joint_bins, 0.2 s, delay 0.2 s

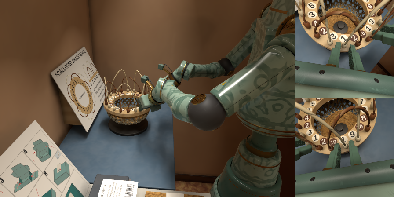R joints 30 13 -54 97 21 -82 70, 514 -31 152, 70 14 -70, 20 -98 0, 20. L joints 54 36 -80 97 47 -46 44, 519 72 151, 53 -46 -71, -65 -76 0, 20. Torso joints 450. Base. Camera 250 920 651, 25 -85 -46, -95 -30 3

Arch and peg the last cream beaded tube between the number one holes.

118 135 130 156 134 106 136 55 128 146 130 154 132 119 135 55 128 128 128 128
